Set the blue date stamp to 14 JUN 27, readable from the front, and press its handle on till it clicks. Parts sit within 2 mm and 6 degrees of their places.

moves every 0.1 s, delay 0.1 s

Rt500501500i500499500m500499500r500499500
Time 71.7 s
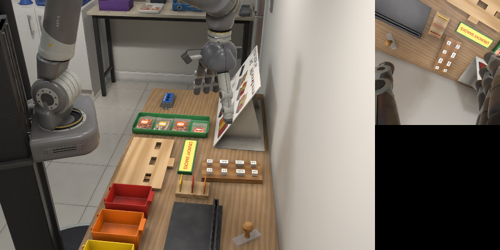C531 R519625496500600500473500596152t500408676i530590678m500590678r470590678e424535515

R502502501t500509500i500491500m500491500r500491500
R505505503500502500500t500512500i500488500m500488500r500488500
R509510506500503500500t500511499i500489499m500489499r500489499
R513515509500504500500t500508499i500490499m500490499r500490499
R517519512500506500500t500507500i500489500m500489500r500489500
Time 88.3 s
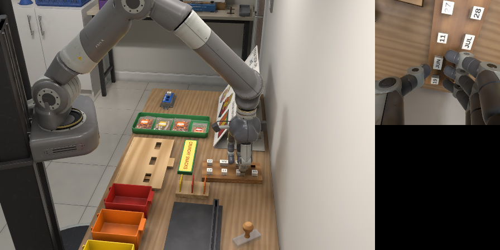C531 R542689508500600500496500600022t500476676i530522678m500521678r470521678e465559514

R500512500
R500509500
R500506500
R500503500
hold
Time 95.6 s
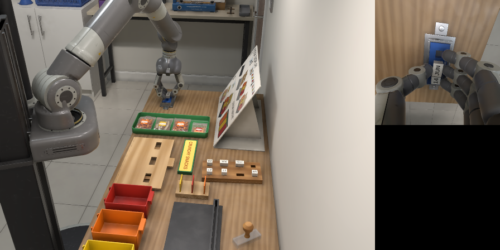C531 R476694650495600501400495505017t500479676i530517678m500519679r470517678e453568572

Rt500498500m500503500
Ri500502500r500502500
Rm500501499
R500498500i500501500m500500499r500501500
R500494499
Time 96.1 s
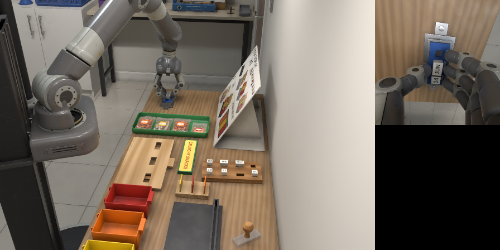C531 R476694650495600501400495505023t500476676i530521678m500522678r470521678e453568572

R500487497499501500500
R501478493499503500500
R506477481500508499500
R511484462500513500500
R515492449500515500500
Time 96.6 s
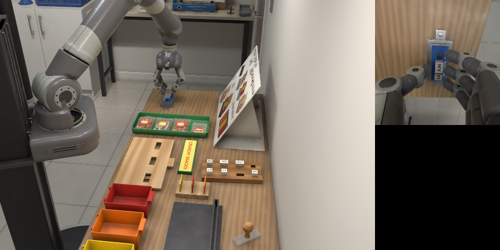C531 R478685643496600501401496514022t500476676i530522678m500522678r470522678e451563568

R516497446500515500500
R515499447499516500500
R515500447499516500500
R515500446499516500500
R515500446499516500500
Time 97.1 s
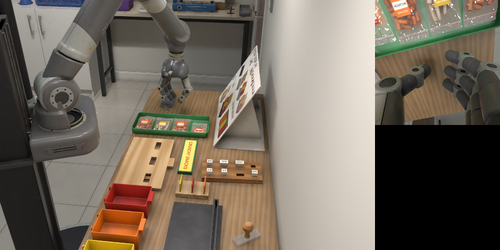C531 R487684614497600502410497543022t500476676i530522678m500522678r470522678e448551551

R515499447499515500500
R516500447499515500500e491490480
R516500447499516500500e492491482
R515500447499516500500
R516500446499516500500
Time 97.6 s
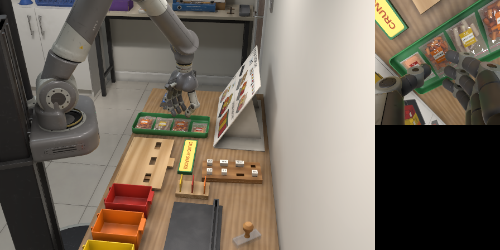C531 R495684585498600502427497568022t500476676i530522678m500522678r470522678e444545539

R516500447499515499500
R515500447499515499500
R515500447499516500500
R516500447499516500500
R516499447499516500500
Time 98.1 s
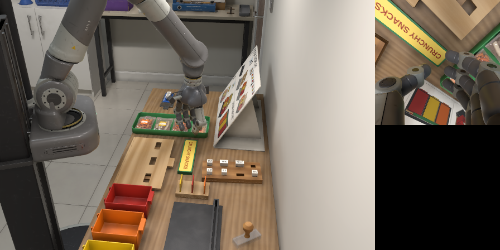C531 R504684555499600502450498587022t500476676i530522678m500522678r470522678e442543529

R515499447499516500500
R515500446499516500500
R516501447499515500500
R516500448499515500500
R514501452499515499500
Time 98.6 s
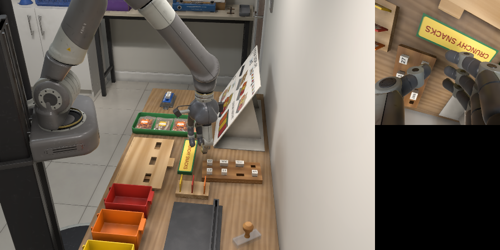C531 R512684526499600501478499598022t500476676i530522678m500522678r470522678e444543520

R511505459499513499500
R508508472499509500500
R504509486499505500500
R501508496
hold
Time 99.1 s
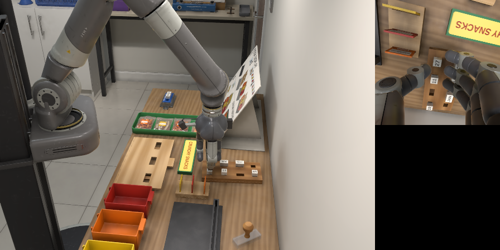C531 R517687510500600500496500600022t500476676i530522678m500522678r470522678e449546514

R500501500500500500500
hold
hold
R500506500
R500512500500501500500
R500514500
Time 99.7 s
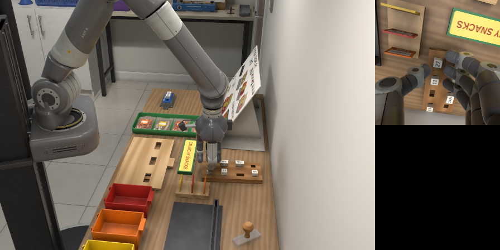C531 R517689510500600500496500600022t500476676i530522678m500522678r470522678e450547514

R500513500
R499510500
R500506500
hold
hold
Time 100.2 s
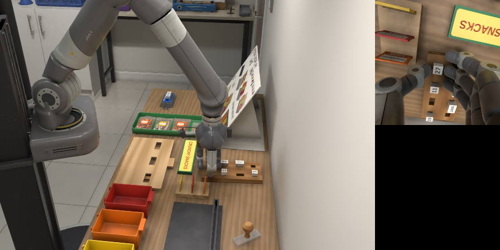C531 R517695510500600500497500600022t500476676i530522678m500522678r470522678e454550514

R500500500
hold
Rt500504500i500496500m500496500r500496500
Rt500505500m500495500r500495500
Rt500505500i500495500
Rt500501500i500499500m500499500r500499500
Rt500502499
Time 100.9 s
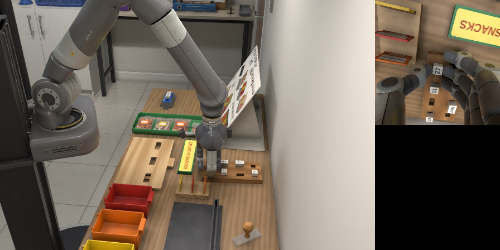C531 R517695510500600500497500600016t500480676i530518678m500519678r470518678e454550514

R500498500m500499499
R500496500t500503499i500499500m500497499r500499500
R500493500
R500489500
R500482501500499500500
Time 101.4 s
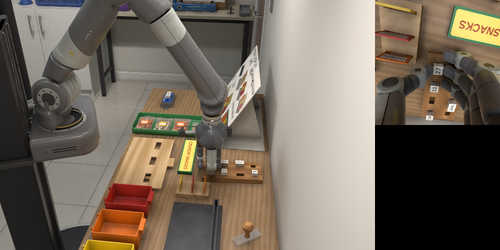C531 R517693510500600500497500600015t500481676i530517678m500519678r470517678e453549514

R498477505500497500500
R494477520500492500500
R489482537500487500500
R485490547500485500500
R484496551501484501500e490495517
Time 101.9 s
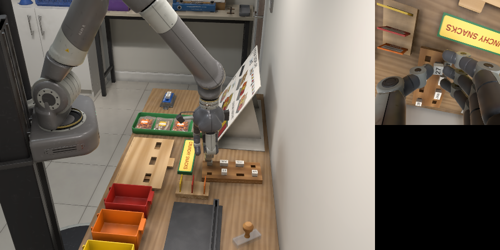C531 R514683518500600500485500599015t500481676i530517678m500519678r470517678e444543517

R484500553501484501500
R484500554501484501500
R483500553501484500500
R484500552501484500500
R484500553501484501500
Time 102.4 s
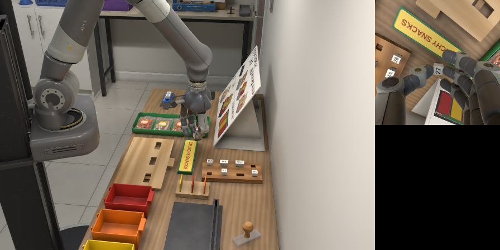C531 R505682547500600501456499590015t500481676i530517678m500519678r470517678e440541525

R484500553501484501500
R484500553501484500500
R484500553501484500500
R484500553501483501500
R484500552501484501500
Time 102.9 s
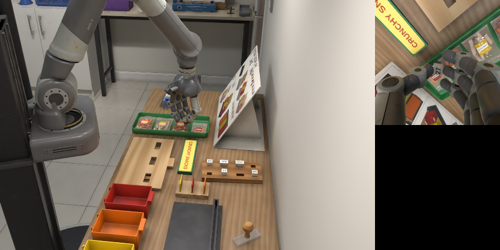C531 R496682577499600501431498572015t500481676i530517678m500519678r470517678e441543534

R483500552501484500500
R484500553501484500500
R484500553501484501500
R484500553501484501500
R484500552501484500500
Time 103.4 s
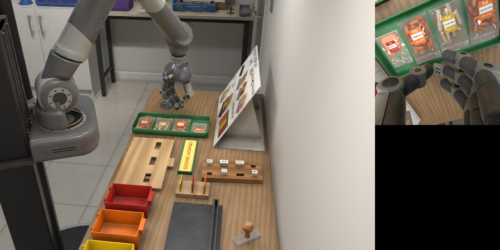C531 R487682606497600501412497547015t500481676i530517678m500519678r470517678e445548545

R484500552501484500500
R484501553501484500500
R485504551500484500500e504518531
R487511542500486501500
R490516530501489501500
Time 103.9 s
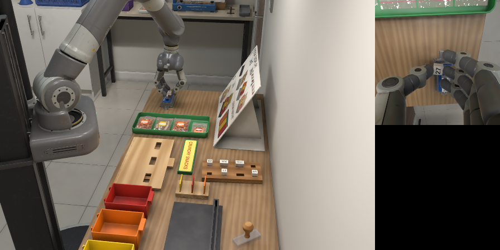C531 R478683635496600500402496518015t500481676i530517678m500519678r470517678e449557560

R496516516501493500500
R499512506501497499500
hold
R500502499501500500500
hold
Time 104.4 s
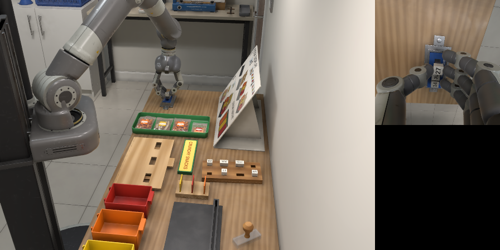C531 R476690643495600500400495506015t500481676i530517678m500519678r470517678e452563568

hold
R500501499
R499503498
R499504499
R500503500
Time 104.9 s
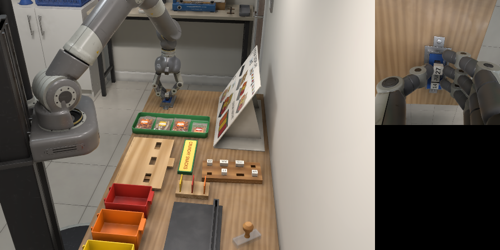C531 R475691643495600501400495506015t500481676i530517678m500519678r470517678e452563567

R501503500
R500504500
hold
hold
hold
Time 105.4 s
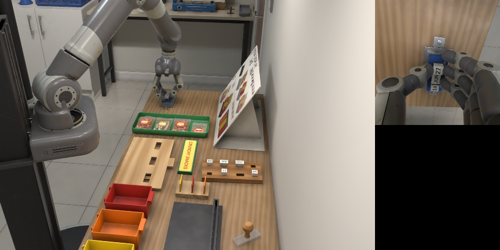C531 R476692643495600500400495506015t500481676i530517678m500519678r470517678e452564568

R500502499m500496499
R500504499
R500505500
R500504500
hold
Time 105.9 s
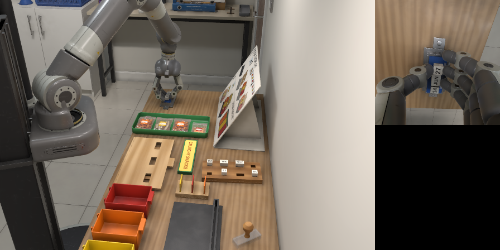C531 R475694643495600501400495506015t500481676i530517678m500519678r470517678e453565568

hold
hold
Rt500501500m500498500
Rt500501500m500499500
R501499500t500498500i500502500m500502500r500502500
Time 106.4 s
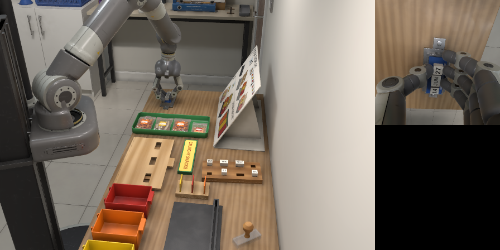C531 R475694643495600501400495506015t500481676i530517678m500519679r470517678e453565569

Rt500497500i500503500m500503500r500503500
R500500500t500495500i500505500m500504500r500505500
Rt500492500i500509500m500508500r500509500
Rt500491500i500510500m500508499r500510500
hold
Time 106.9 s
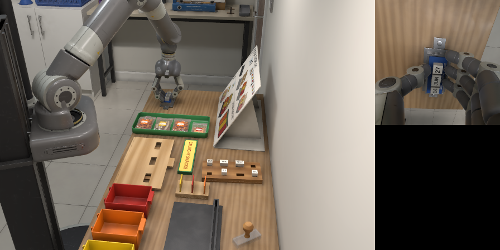C531 R476694643495600501400495506027t500475676i530523678m500525679r470524678e453565569

Rt500495500m500503500
Rm500501500
R500497500
R500494500
R500486499
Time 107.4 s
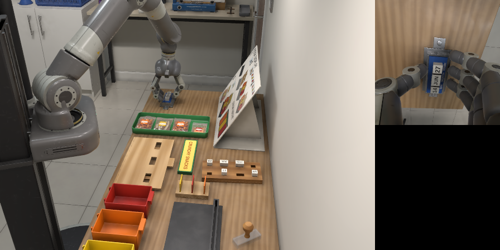C531 R476693643495600501400495506038t500469676i530529678m500530678r470529678e453565568

R501476497500502500500
R504470487500504500500
R509469472500506500500
R513475459500507500500
R515485452499507500500
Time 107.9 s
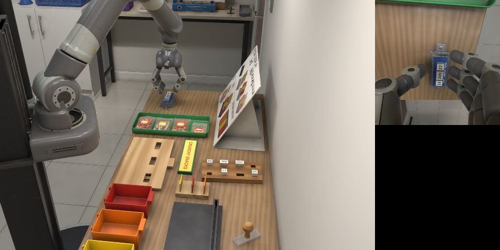C531 R478680635496600501401496513038t500469676i530529678m500529678r470529678e449557560

R516494448499507500500
R517499448499507500500
R517500447499508500500
R516500448500508500500
R516500448500507500500
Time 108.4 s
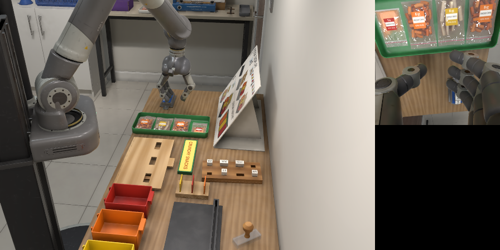C531 R488677603497600502404496529038t500469676i530529678m500529678r470529678e444546541

R516500447499507500500
R516500448499507500500
R517500448499507500500
R517500448499508500500
R516500448499508500500
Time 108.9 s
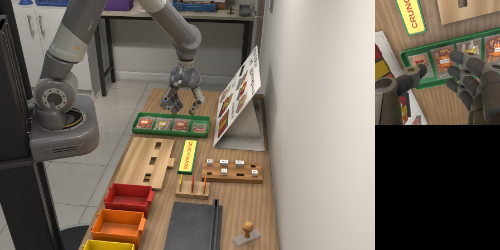C531 R496677577497600502408497540038t500469676i530529678m500529678r470529678e441542531

R516500448499507500500
R516500448500507500500
R517500448500508499500e497498488
R517500448499508499500
R516500449499507500500
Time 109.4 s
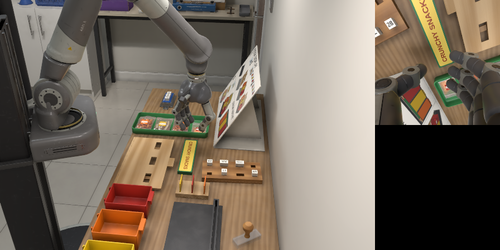C531 R505677549498600502415497553038t500468676i530529678m500529678r470529678e439541522

R516500448499507500500
R517500447499508499500
R516500448499507499500
R516500448499507500500
R517500448499508500500
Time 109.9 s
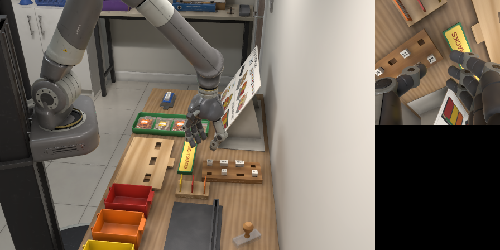C531 R514677520499600502423498564038t500468676i530529678m500529678r470529678e441542514

R517500448499508499500
R516500448499507499500
R516500448500507500500
R516500449500507500500
R516500448499508499500
